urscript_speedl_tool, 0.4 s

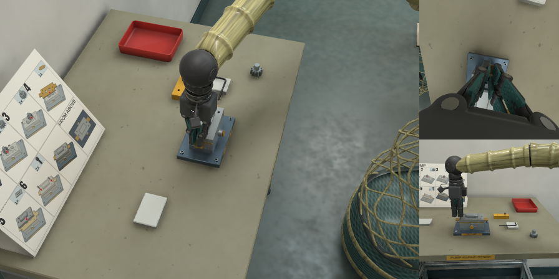R -27 1035 898, -1 100 0, -93 -1 38, 8. Camera 1132, 0 76 65, 100 0 0

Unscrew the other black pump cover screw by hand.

speedl(in_tool([-0.016, -0.036, -0.001, 0.01, 0.01, -1.98]), a=5)
rq_move(255)
